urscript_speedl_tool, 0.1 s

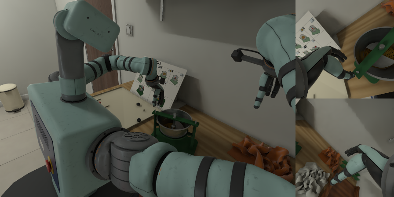R 322 232 406, 0 100 0, 75 0 66, 81, tips 13 -10 103, 18 89 104, 3 89 105. L 50 438 718, -9 95 -31, -54 -31 -79, 45, tips 13 -10 105, 17 -67 106, 3 -67 105. Base. Camera 629, 0 50 87, 100 0 0

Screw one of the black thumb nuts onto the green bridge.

speedl(in_tool([0.000, 0.000, 0.000, 0.00, 0.00, 0.00]), a=5) # right
rq_move(0) # right
set_thumb([0.000, 0.000, 0.000]) # right
set_index([0.000, 0.000, 0.000]) # right
set_middle([0.000, 0.000, 0.000]) # right
speedl(in_tool([-0.211, -0.050, 0.052, 0.45, -0.18, 0.31]), a=5) # left
rq_move(133) # left
set_thumb([0.000, -0.011, -0.001]) # left
set_index([0.000, 0.023, 0.000]) # left
set_middle([0.000, 0.011, 0.001]) # left
set_base([0.000, 0.000, 0.00])
